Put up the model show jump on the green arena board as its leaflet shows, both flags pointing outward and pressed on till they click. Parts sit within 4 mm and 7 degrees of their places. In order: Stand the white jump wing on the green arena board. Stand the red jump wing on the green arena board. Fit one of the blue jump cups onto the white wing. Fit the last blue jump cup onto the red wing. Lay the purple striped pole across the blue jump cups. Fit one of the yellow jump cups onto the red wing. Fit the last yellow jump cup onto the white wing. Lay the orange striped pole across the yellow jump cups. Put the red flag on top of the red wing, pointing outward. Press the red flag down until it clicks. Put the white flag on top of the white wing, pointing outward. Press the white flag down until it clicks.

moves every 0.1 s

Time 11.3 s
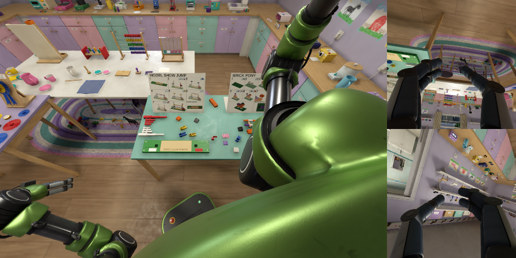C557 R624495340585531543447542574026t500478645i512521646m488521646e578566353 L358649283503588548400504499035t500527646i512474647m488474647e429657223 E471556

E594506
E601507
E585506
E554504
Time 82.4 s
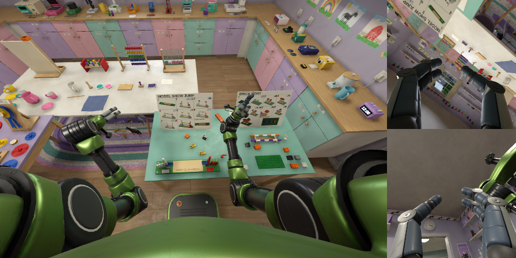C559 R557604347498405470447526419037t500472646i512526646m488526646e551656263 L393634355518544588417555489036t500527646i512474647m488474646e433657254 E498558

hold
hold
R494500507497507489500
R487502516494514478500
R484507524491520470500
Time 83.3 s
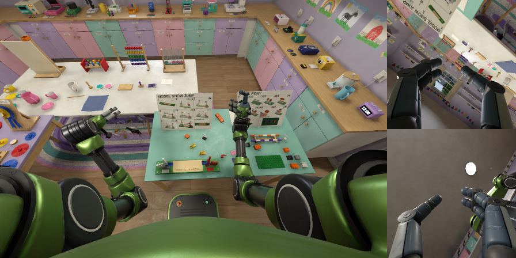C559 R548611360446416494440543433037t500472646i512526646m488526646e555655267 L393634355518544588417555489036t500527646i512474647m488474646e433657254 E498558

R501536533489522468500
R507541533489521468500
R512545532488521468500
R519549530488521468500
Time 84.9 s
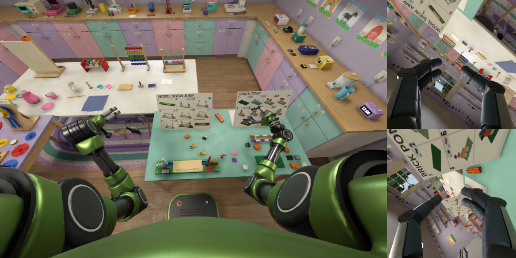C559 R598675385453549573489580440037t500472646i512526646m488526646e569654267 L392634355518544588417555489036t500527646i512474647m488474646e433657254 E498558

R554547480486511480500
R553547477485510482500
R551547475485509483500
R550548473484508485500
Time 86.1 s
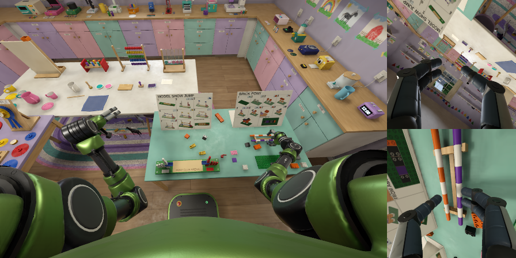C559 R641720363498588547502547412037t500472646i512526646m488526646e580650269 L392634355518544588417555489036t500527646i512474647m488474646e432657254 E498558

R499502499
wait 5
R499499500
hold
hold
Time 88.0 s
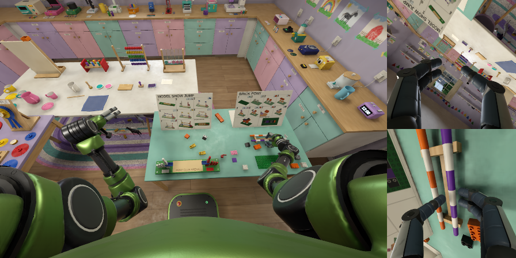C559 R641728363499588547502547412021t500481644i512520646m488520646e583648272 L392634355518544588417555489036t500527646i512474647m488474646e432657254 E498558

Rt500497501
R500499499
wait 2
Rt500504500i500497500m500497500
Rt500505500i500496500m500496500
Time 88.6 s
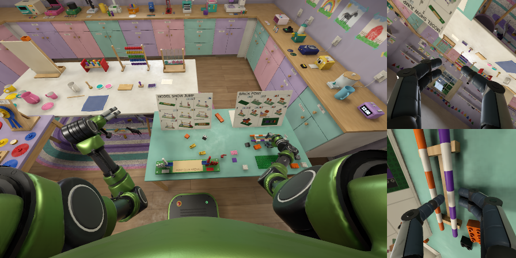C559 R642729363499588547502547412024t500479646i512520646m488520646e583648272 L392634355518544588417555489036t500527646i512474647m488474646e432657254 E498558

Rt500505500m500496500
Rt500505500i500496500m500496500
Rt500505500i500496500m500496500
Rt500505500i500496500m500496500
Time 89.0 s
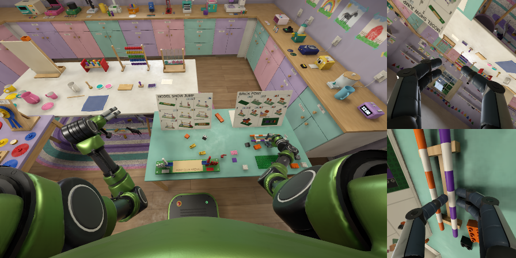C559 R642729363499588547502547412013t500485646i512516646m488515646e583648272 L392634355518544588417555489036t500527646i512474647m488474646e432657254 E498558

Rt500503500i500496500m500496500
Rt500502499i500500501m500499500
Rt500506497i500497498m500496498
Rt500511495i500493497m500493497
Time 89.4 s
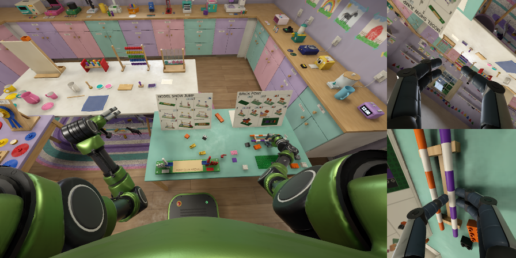C559 R642729363499588547502547412010t500487646i512515647m488514647e583648272 L392634355518544588417555489036t500527646i512474647m488474646e432657254 E498558

Rt500513494i500490496m500490496
R500495499
R499491499
R499484499
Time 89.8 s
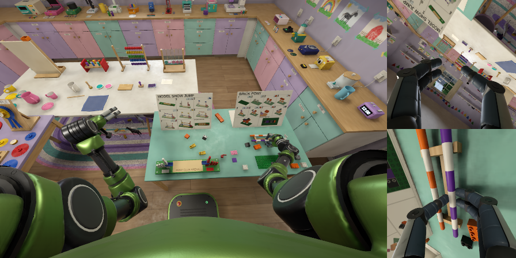C559 R642728363499588547502547412008t500488645i512514646m488514646e583649271 L392634355518544588417555489036t500527646i512474647m488474646e432657254 E498558

R499480499m500490496
R500481499
R500484499
hold
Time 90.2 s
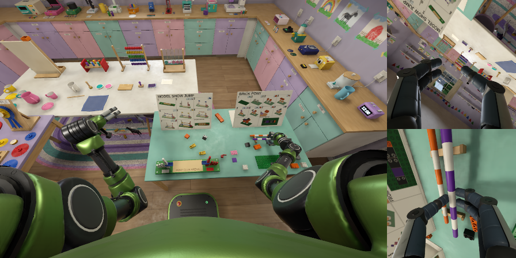C559 R642722363499588547502547412008t500488645i512514646m488514646e580650269 L392634355518544588417555489036t500527646i512474647m488474646e432657254 E498558

hold
hold
hold
R493496504501500502500
R485493509503499505500
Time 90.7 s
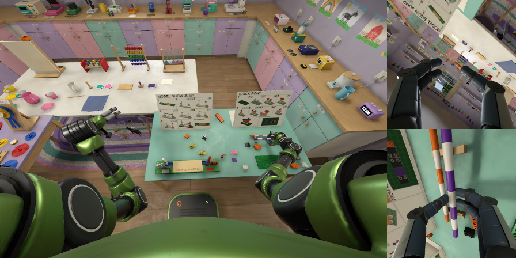C559 R641721363498588547502547412008t500488645i512514646m488514646e580650269 L392634355518544588417555489036t500527646i512474647m488474646e432657254 E498558

R471488518505499510500
R460483525508498514500
R449478530509497518500
R442474532510496521500t500511496
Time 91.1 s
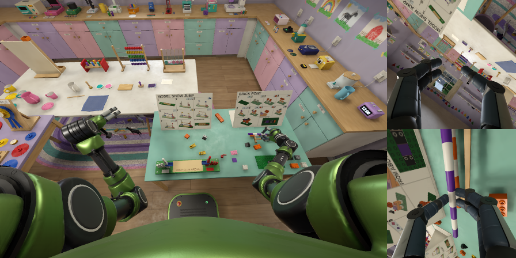C559 R628716371484583554496554416008t500488645i512514646m488514646e577651270 L392634355518544588417555489036t500527646i512474647m488474646e432657254 E498558

R438471531510495523500
R436469529510495523500
R436468526509494524500
R436466523509493525500
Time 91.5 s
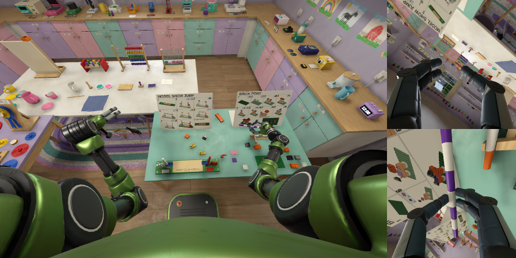C559 R606705382460569561485561422008t500488645i512514646m488514646e573652271 L392634355518544588417555489036t500527646i512474647m488474646e432657254 E498558

R436464519508492525500
R436462515508492525500
R436460512507491526500
R437458509507490527500
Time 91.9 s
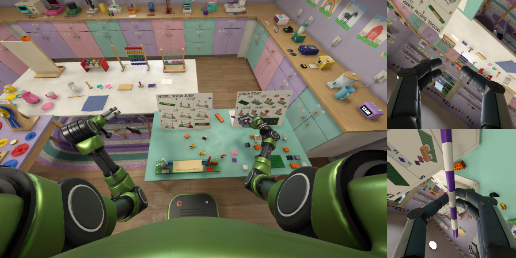C559 R583692389436547561474561426008t500488645i512514646m488514646e569653272 L392634355518544588417555489036t500527646i512474647m488474646e432657254 E498558

R438456505506489527500
R439455501505488528500
R440453497504487529500
R442452494504486529500
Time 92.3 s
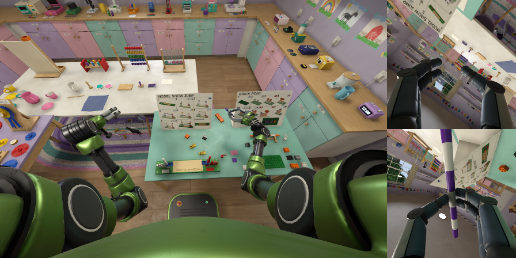C559 R560676390417518553464555425008t500488645i512514646m488514646e564653272 L392634355518544588417555489036t500527646i512474647m488474646e433657254 E498558

R444450490504485530500
R446449486503484531500
R449447482502482532500
R452446478502481533500
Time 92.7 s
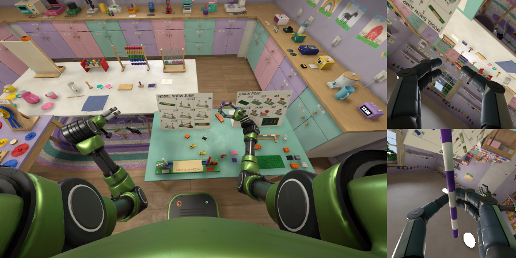C559 R541657386408483536461544419008t500488645i512514646m488514646e560654271 L393634355518544588417555489036t500527646i512474647m488474646e433657254 E498558

R457446474501479533500
R461447471500478534500
R467449470500476534500
R472451469499475534500
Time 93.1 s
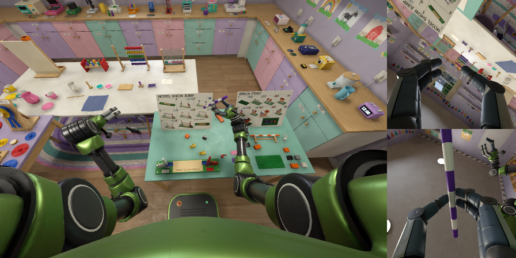C559 R527637376416447512468529410008t500488645i512514646m488514646e555655270 L393634355518544588417555489036t500527646i512474647m488474646e433657254 E498558

R478455468499475534500
R483458468498474534500
R489462469498473533500
R494466470498473533500
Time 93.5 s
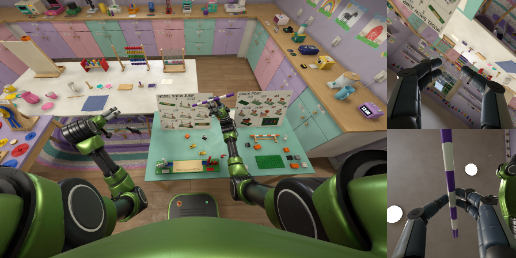C559 R520621365445417491488518402008t500488645i512514646m488514646e551655267 L393634355518544588417555489036t500527646i512474647m488474646e433657254 E498558

R498471472498472532500
R501476474497472532500
R504481477497471532500
R506486480497473530500
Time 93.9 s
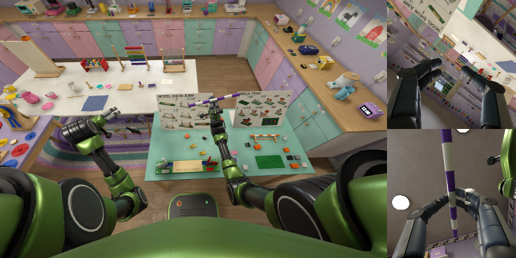C559 R521612356486403482516515402008t500488645i512514646m488514646e548656264 L393634355518544588417555489036t500527646i512474647m488474646e433657254 E498558

R505491487498481521500
hold
hold
hold
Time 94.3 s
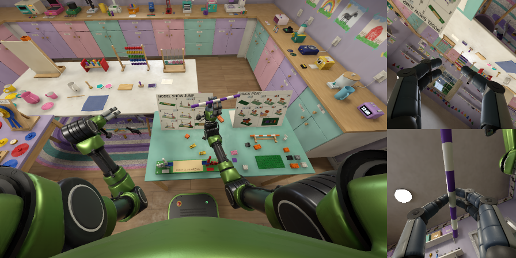C559 R523610353507402483529518406008t500488645i512514646m488514646e547656263 L393634355518544588418555489036t500527646i512474647m488474646e433657254 E498558

Rt500510496i500490496
R501499499500500500500
hold
R502499496500495506500
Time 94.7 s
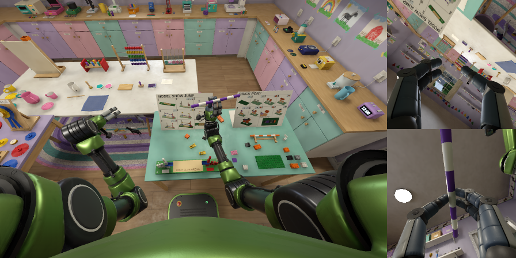C559 R523610353507402484529518406008t500488645i512514646m488514646e547656263 L393634355518544588417555489036t500527646i512474647m488474646e433657254 E498558

R504499493498485516500
R505500491497476526500
R506503491496472530500
R505508492496471532500
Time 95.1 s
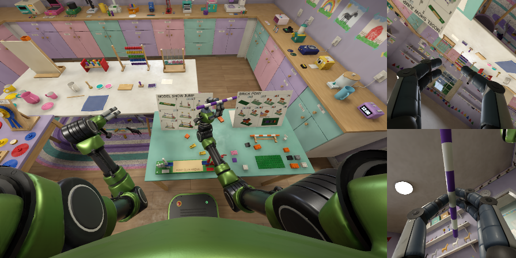C559 R525610351539408494547526416008t500488645i512514646m488514646e546657261 L393634355518544588417555489036t500527646i512474647m488474646e433657254 E498558

R504514495496471532500
R501522496495471531500
R499528498494471531500
R496535497493471530500
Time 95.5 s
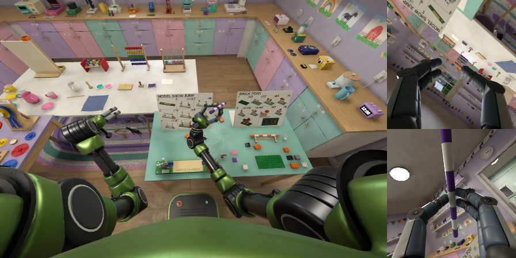C559 R526619350569430519561543433008t500488645i512514646m488514646e545657256 L393634355518544588418555489036t500527646i512474647m488474646e433657254 E498558

R493540497492471530500
R489545495491472530500
R486548494491473531500
R483551492490474531500
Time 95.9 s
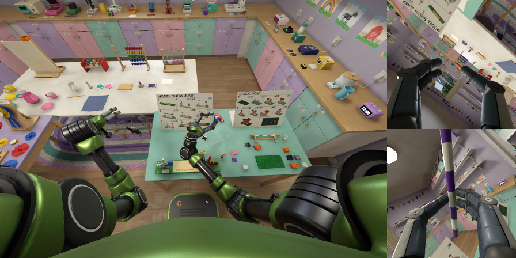C559 R522636350577462551562560450008t500488645i512514646m488514646e548658250 L393634355518544588418555489036t500527646i512474647m488474646e433657254 E498558

R481553490489475531500
R477555487488475531500
R475556483487476531500
R472556479487478532500
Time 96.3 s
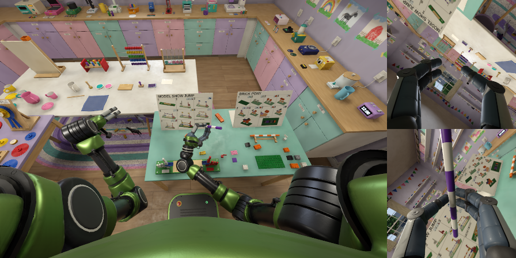C559 R513657346565499576551575457008t500488645i512514646m488514646e553658245 L393634355518544588418555489036t500527646i512474647m488474646e433657254 E498558

R471557475486479532500
R469557471484481532500
R469556466483482532500
R469554461482484532500
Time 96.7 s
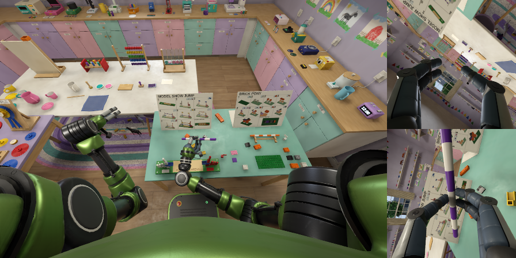C559 R502678336539535585530583452008t500488645i512514646m488514646e560658242 L393634355518544588418555489036t500527646i512474647m488474646e433657254 E498558

R470552457481485531500
R471549455481487529500
R474547454481489527500
R479542459483491522500
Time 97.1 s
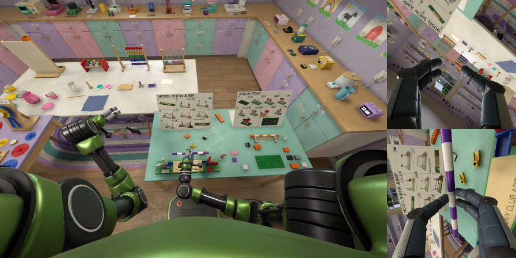C559 R490696321509562578510577437008t500488645i512514646m488514646e567657241 L393634355518544588417555489036t500527646i512474647m488474646e433657254 E498558

R485537467486494517500
R492529478491496511500
R496521488495498506500
R499512495
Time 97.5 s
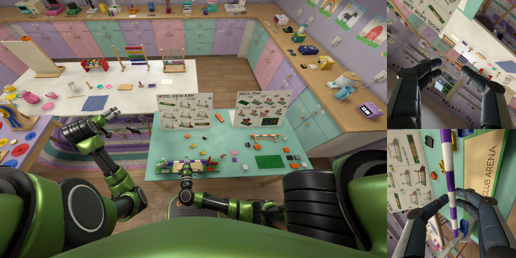C559 R487706313497570571504571430008t500488645i512514646m488514646e570656241 L393634355518544588417555489036t500527646i512474647m488474646e433657254 E498558

hold
hold
hold
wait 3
Rt500509497i500489496m500489496
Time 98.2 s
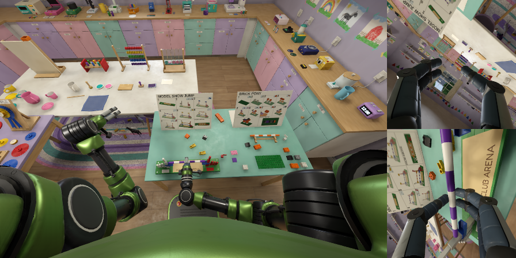C559 R487707313497571571504571430008t500488645i512514646m488514646e570656241 L393634355518544588417555489036t500527646i512474647m488474646e433657254 E498558

hold
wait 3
R501500499
hold
hold
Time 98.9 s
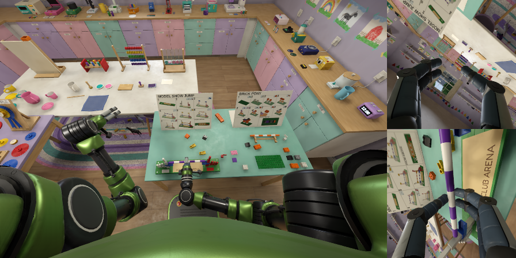C559 R487707313497570571504571430009t500487646i512513646m488513646e570656241 L393634355518544588417555489036t500527646i512474647m488474646e433657254 E498558

R501502498
R502505498t500511495i500491496m500491496
R502509497
R502511498
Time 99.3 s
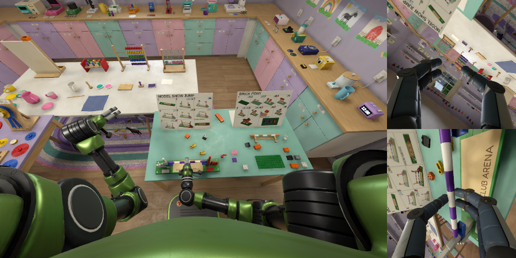C559 R487709313497570571504571430008t500487645i512513646m488513646e570656241 L393634355518544588417555489036t500527646i512474647m488474646e433657254 E498558

R502512498
R501511499
R501509499
R500506499
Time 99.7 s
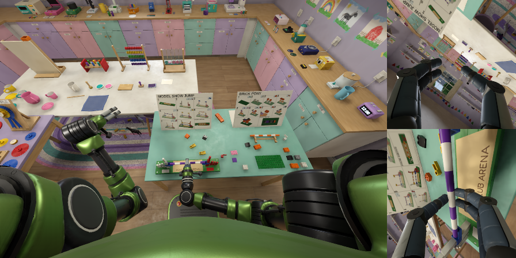C559 R488713313497570571504571430008t500487645i512513646m488513646e569656242 L393634355518544588417555489036t500527646i512474647m488474646e433657254 E498558

hold
hold
R501500499
hold
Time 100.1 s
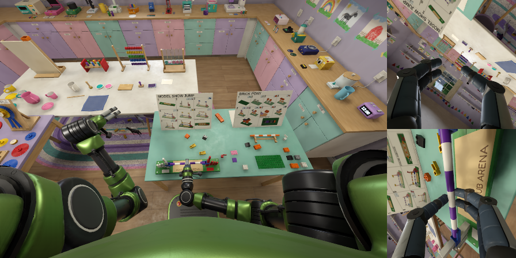C559 R488714313497570571504571430008t500487645i512513646m488513646e568656242 L393634355518544588417555489036t500527646i512474647m488474646e433657254 E498558

R501500499
hold
hold
hold
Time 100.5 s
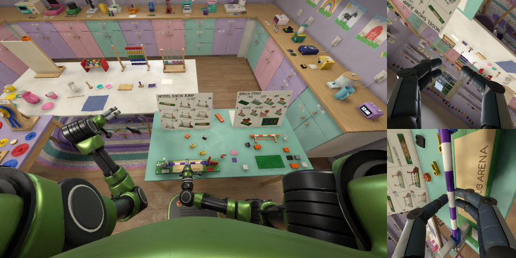C559 R488714313497570571504571430008t500487645i512513646m488513646e569656242 L393634355518544588418555489036t500527646i512474647m488474646e433657254 E498558

Rt500506498i500495498m500495498 L507504498500499496500
Rt500501500i500499500m500499500 L515511498500499492500
Rt500499500i500501500m500501500 L529522498498498485500
R501499498t500497500i500503500m500503500 L540532497497498478500
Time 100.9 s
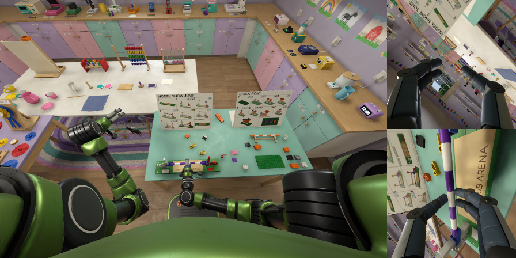C559 R488714313497570571504571430012t500485646i512514646m488514646e569656242 L399639355521543588425565487036t500527646i512474647m488474646e435657252 E498558

R501496496t500497500i500504500m500504500 L551540497495497473500
R501492492t500491499i500508500m500508500 L557545496493496470500
R503483487500500501500i500506500m500506500 L560547496490495469500
R506475483500501502500t500495500 L560549496488495469500
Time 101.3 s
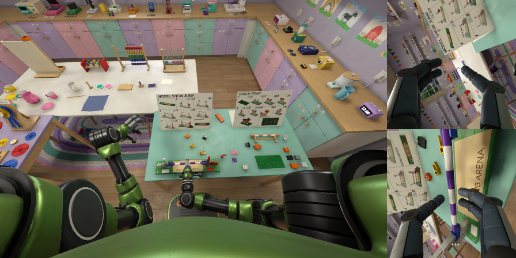C559 R488710310496570571503571430026t500477645i512521646m488521646e570656242 L419655354532541585453585476036t500527646i512474647m488474646e441658243 E498558

R512464486500504505500m500502500 L560548496486495471500
R520456492501506507500i500501501 L560548496484495472500
R529449502501509510500 L561548496482495474500
R537445510502512513500 L561548497480495475500
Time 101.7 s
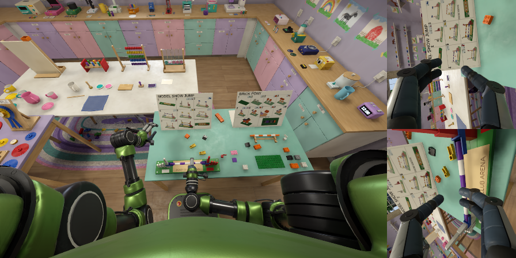C559 R495695308495570571491571430029t500476646i512522647m488522646e579654241 L440673353541545579486589457036t500527646i512474647m488474646e443658238 E498558

R543444516502514516500 L561548497478495478500
R547446519503516518500 L560548498477496480500
R551452521503517519500 L560547498475496482500
R555458523503519521500 L560547498473495484500
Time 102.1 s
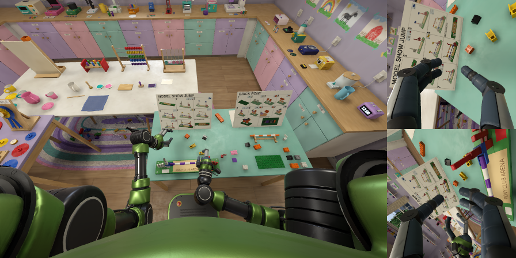C559 R512676315494567574463567436029t500476646i512522647m488522646e588650233 L462690352548556568509574433036t500527646i512474647m488474646e441658240 E498558

R560468525503520522500 L560547498470495487500
R563477526503521523500 L560546499469495490500
R565487526504522524500 L557545499469496492500
R565493526504522525500 L552543499471497495500
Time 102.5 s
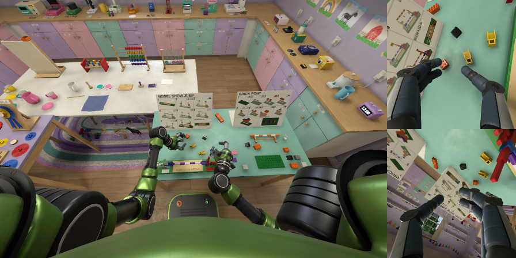C559 R534669325494563578431553452029t500476646i512522647m488522646e587645214 L482707351552571547521542412036t500527646i512474647m488474646e442657253 E498558

R565494527504523525500 L541539499476497497500
R565492527503523525500 L529534500481498498500
R565485527503522524500 L516525500488499499500
R564478527503521524500 L507517500
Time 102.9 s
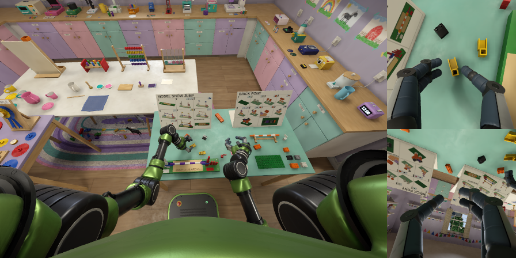C559 R557665334497559581408529475029t500476646i512522647m488522646e565645201 L492719351553579532524522406036t500527646i512474647m488474646e445655266 E498558

R563471526504521523500
R562466526503521523500 L500503499
R562465525503521523500
R561464525503521523500
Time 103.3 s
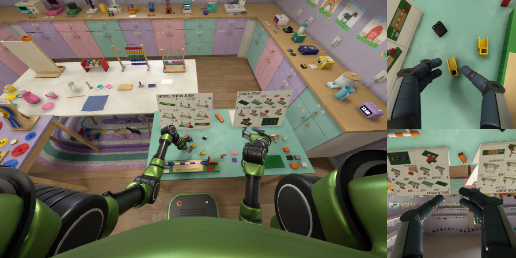C559 R579654344501555583400502500029t500476646i512522647m488522646e547653215 L493721351553579531524522405036t500527646i512474647m488474646e445654267 E498558

R561465525502520523500
R560465524502520523500
R557466523502519521500
R552469521502518519500
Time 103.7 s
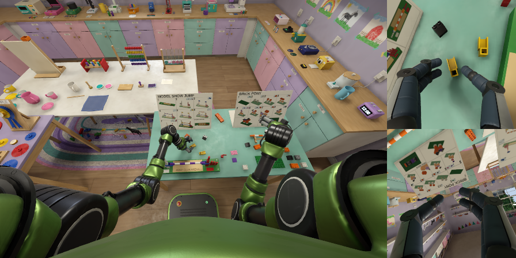C559 R600642352506554584406475523029t500476646i512522647m488522646e550658242 L493721351553579531524522405036t500527646i512474647m488474646e445654266 E498558

R541475516501514515500
R529482511501510511500
R515489505501506506500
R506494501
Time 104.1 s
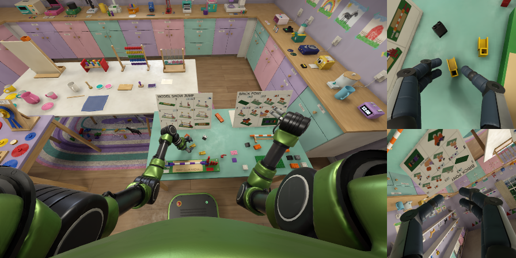C559 R610636356509554584413462533029t500476646i512522647m488522646e558657258 L492721350553579531524522405036t500527646i512474647m488474646e445654266 E498558

R500498500500501501500
R499499499
hold
L500500499
L500505499
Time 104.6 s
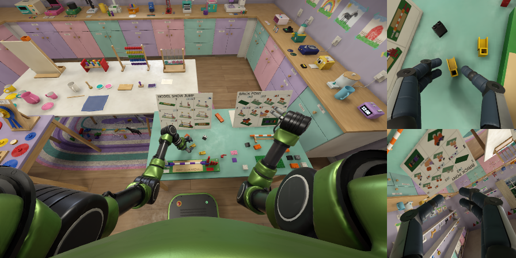C559 R610636356509554584414462534029t500476646i512522647m488522646e559657259 L493721350553579531524522405036t500527646i512474647m488474646e445654266 E498558

L500511499
L499516499
L499519499
L499516499
